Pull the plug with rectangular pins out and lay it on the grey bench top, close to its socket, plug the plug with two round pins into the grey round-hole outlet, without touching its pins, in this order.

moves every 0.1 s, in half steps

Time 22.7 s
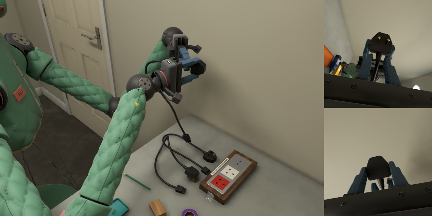C536 R530600454584497554499600507049e431662329 L521600459519505402502400495027e439697534

R500496503498500501500 L489494551
R506498501494500505500 L482494566500500497513
R514500499487502510500 L476492578501502492500
R526502498480504513500 L464494582502502486500
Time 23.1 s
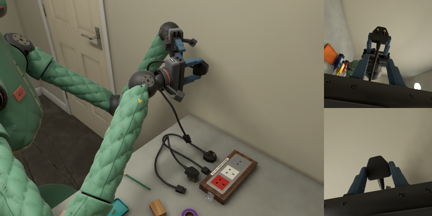C536 R533600454584505553494600500049e433658329 L517599474518505402497400494040e438699542

R535504496473504518500 L453494583504502479500e487518545
R540506493471504522500 L444494582505502471500e482520546
R538504491471504522500 L441494577506502468500e481520547
R537504492470504520500 L444496575506502468500e482520546
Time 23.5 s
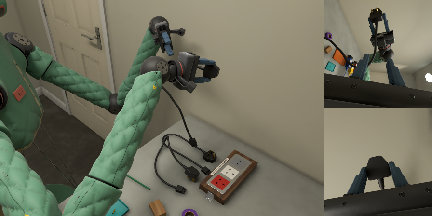C536 R542602452583529547479595479049e438646330 L505598492519505402476403490040e434703553

R537504492470504520500 L444496572505504471500e483518543
R537506492471504522500 L453496561503502475500
R537504489469506521500 L465496544503502480500
R536504491470506520500 L480498523503502490500
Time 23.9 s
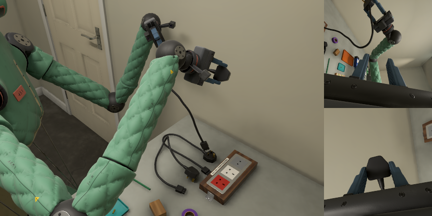C536 R550604450579548537466586461049e446636337 L498598503519505402461409488040e430707561

R536502491470506520500 L490496510
R536502491470504520500 L495496504
R536502491470504520500
R536502491471506522500
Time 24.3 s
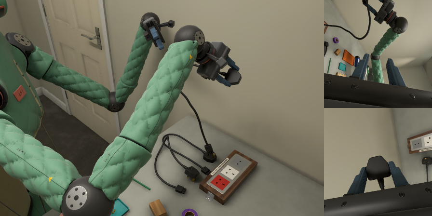C536 R560606448570569519451566443049e454627346 L497598504519506402460409487040e430707563

R534500489469506521500
R534500489469504521500
R534500489470504520500
R534500489470506520500
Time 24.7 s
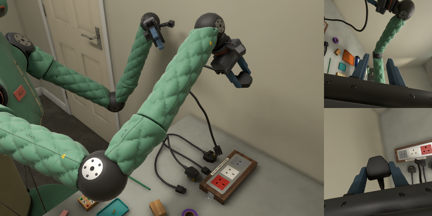C536 R568607445558581500440543432049e461618357 L497598504518506402460409487040e430707562

R534498489470506520500
R533502490470504520500
R532510489470504517500
R526528488474504515500
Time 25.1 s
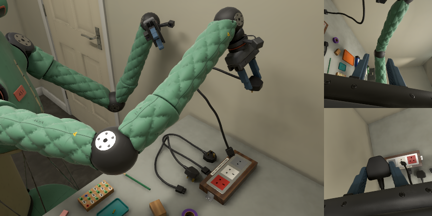C536 R576610442545587479433517428049e467610369 L497598504518506402460409487040e430707562

R520554490476504515500e520500550
R514576492481504512500e515520536
R508592497484502509500e512538526
R501598502492500506500e509548516
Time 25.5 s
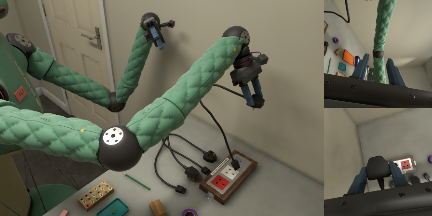C536 R579628440537587467431502428049e469612375 L497598504518506402460409487040e431707562

R495602504495500504500e507552510 Le499502498
R494600505e505556506
R493600508
R493604508
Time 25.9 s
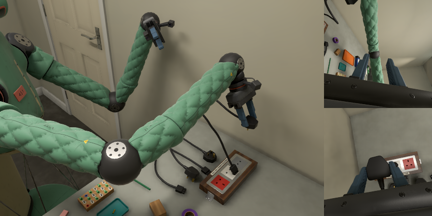C536 R578652441536587466431500428049e469623373 L496598504518506402460409487040e431706562

R495602506
R495602506
R494602505
R494592505
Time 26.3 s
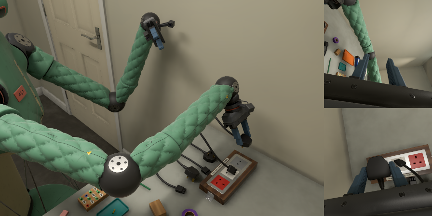C536 R578675442536587466430500428049e468635372 L497598504518506402460409487040e431707562

R494584505e501538514
R495570504e503532518
R497556502
R497540502
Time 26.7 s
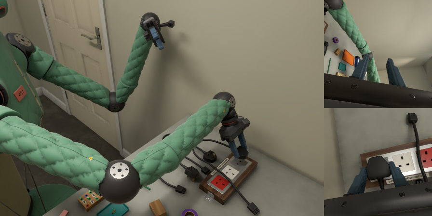C536 R577690442536587466431500428049e467642372 L497598504518506402460409487040e431707562

R497524502
R497512502
hold
R497496502
